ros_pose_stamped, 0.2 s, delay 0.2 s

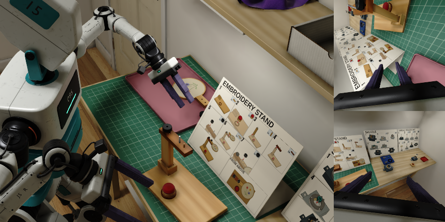R 462 -383 344, 76 7 -64, 9 -100 0, 128. L 498 241 169, 62 -34 -70, -66 25 -71, 45. Base. Camera 621 -1086 1275, -11 75 -65, 99 14 0
right_pose: {position: {x: 0.4615, y: -0.3830, z: 0.3444}, orientation: {x: -0.906, y: -0.040, z: -0.421, w: 0.018}}
right_gripper: {position: 0.1280}
left_pose: {position: {x: 0.4979, y: 0.2412, z: 0.1690}, orientation: {x: -0.510, y: 0.769, z: -0.341, w: 0.180}}
left_gripper: {position: 0.0447}
base: {forward: 0.0000, left: 0.0000, turn_left: 0.000}

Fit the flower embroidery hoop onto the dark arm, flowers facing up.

right_pose: {position: {x: 0.4614, y: -0.3830, z: 0.3444}, orientation: {x: -0.906, y: -0.040, z: -0.421, w: 0.018}}
left_pose: {position: {x: 0.4906, y: 0.2882, z: 0.1381}, orientation: {x: -0.632, y: 0.708, z: -0.285, w: 0.134}}
